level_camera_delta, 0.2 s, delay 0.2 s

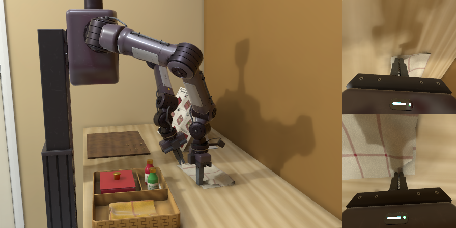R 104 559 1436, 0 100 0, 34 0 -94, 2. L 39 552 1663, 37 92 7, 87 -38 31, 2. Base. Camera 573, 0 20 98, 100 1 0

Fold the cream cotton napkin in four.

R501501497500500500525 L498498499500500500520 B500500500
